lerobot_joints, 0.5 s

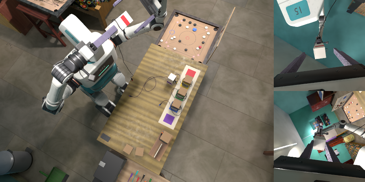R joints 146 22 -74 55 -20 65 108, 301 55 786, 0 99 -11, -58 -9 -81, 48. L joints 118 37 -25 68 -46 79 -149, 300 153 776, 0 -99 11, 82 -6 -57, 127. Torso joints 332. Base. Camera 719 -214 1416, -26 20 -95, 77 64 -7
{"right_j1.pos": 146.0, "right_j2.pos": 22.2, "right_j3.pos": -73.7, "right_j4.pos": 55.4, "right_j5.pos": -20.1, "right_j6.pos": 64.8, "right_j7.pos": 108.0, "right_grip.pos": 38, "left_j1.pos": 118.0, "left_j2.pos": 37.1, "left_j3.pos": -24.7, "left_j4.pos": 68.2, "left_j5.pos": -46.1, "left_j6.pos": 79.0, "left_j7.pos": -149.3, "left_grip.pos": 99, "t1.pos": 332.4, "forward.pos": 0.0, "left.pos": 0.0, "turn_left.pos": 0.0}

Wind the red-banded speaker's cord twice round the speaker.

{"right_j1.pos": 145.8, "right_j2.pos": 22.4, "right_j3.pos": -73.6, "right_j4.pos": 55.7, "right_j5.pos": -20.1, "right_j6.pos": 64.5, "right_j7.pos": 107.8, "right_grip.pos": 30, "left_j1.pos": 117.8, "left_j2.pos": 36.7, "left_j3.pos": -24.9, "left_j4.pos": 68.8, "left_j5.pos": -46.5, "left_j6.pos": 78.2, "left_j7.pos": -149.0, "left_grip.pos": 99, "t1.pos": 332.5, "forward.pos": 0.0, "left.pos": 0.1, "turn_left.pos": 0.0}
